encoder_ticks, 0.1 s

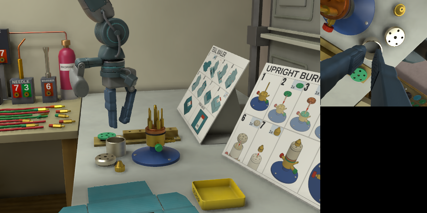R joints 7 42 109 1 30 -95, 549 -64 97, 0 0 -100, -100 4 0, 16. Torso joints 229. Base. Camera 97 -1012 427, 52 82 -26, 84 -54 -1
2129,2521,3283,2054,2386,965,16,229,0,0,2048

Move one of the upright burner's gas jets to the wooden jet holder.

2141,2513,3242,2048,2431,845,16,229,0,0,2048
